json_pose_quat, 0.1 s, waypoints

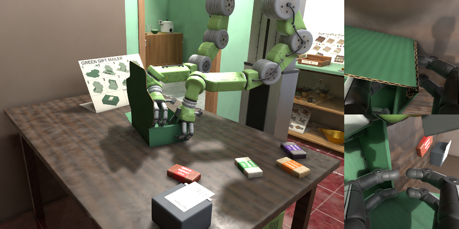R 561 105 94, 22 72 -66, 4 67 74, 10, tips 19 -11 127, 18 15 131, -18 15 131, -18 -16 130. L 469 91 18, 29 -8 -95, -8 99 -10, 6, tips 18 21 130, 18 0 130, -18 -8 127, -18 16 131. Base. Camera 1003 1071 544, -43 -83 -35, -89 45 2
{"right": {"position": [0.561, 0.105, 0.094], "rotation": [0.093, 0.063, 0.908, 0.404], "gripper": 0.010, "thumb": [0.019, -0.011, 0.127], "index": [0.018, 0.015, 0.131], "middle": [-0.018, 0.015, 0.131], "ring": [-0.018, -0.016, 0.130]}, "left": {"position": [0.469, 0.091, 0.018], "rotation": [0.147, -0.046, 0.987, -0.046], "gripper": 0.006, "thumb": [0.018, 0.021, 0.130], "index": [0.018, 0.000, 0.130], "middle": [-0.018, -0.008, 0.127], "ring": [-0.018, 0.016, 0.131]}, "base": [0.000, 0.000, 0.000]}

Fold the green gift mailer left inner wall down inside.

{"right": {"position": [0.560, 0.103, 0.080], "rotation": [0.092, 0.063, 0.909, 0.402], "gripper": 0.014, "thumb": [0.019, -0.016, 0.131], "middle": [-0.018, 0.014, 0.131]}, "left": {"position": [0.469, 0.091, 0.017], "rotation": [0.149, -0.040, 0.987, -0.045], "gripper": 0.000, "thumb": [0.018, 0.017, 0.128], "index": [0.018, 0.011, 0.123], "ring": [-0.018, 0.008, 0.126]}}
